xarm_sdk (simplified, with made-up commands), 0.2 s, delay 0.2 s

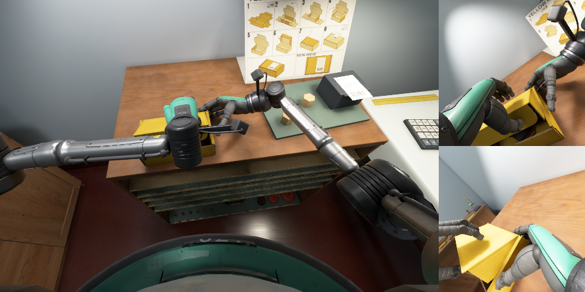R 477 36 893, -60 70 -38, 79 58 -19, 96, tips 15 -12 123, 21 109 123, 4 110 125, -13 108 121, -28 105 102. L 426 76 953, 33 7 -94, -92 -21 -34, 54, tips 15 -11 125, 21 -80 125, 4 -80 126, -12 -81 122, -27 -83 109. Base. Head 0 54. Camera 96 0 1357, 53 0 -85, 0 -100 0
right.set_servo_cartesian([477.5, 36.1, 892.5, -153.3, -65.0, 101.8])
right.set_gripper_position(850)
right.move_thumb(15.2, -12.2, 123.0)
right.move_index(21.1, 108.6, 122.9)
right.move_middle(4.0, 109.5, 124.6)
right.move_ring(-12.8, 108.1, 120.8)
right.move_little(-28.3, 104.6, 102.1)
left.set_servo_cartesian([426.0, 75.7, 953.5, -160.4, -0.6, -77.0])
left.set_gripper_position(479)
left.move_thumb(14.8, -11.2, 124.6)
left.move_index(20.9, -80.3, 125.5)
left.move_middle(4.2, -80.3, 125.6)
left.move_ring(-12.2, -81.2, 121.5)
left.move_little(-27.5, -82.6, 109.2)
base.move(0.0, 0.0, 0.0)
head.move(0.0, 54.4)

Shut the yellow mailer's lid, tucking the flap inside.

right.set_servo_cartesian([476.7, 36.0, 891.4, -152.9, -65.0, 101.8])
right.set_gripper_position(792)
right.move_thumb(14.6, -13.1, 122.5)
right.move_index(21.1, 101.0, 125.3)
right.move_middle(4.0, 102.3, 125.6)
right.move_ring(-11.8, 106.2, 121.8)
right.move_little(-28.3, 105.0, 102.1)
left.set_servo_cartesian([423.9, 75.2, 929.2, -167.2, -0.5, -76.6])
left.set_gripper_position(320)
left.move_thumb(16.6, -21.3, 123.5)
left.move_index(21.0, -80.2, 125.5)
left.move_ring(-12.3, -81.3, 121.5)
left.move_little(-27.0, -83.2, 109.3)
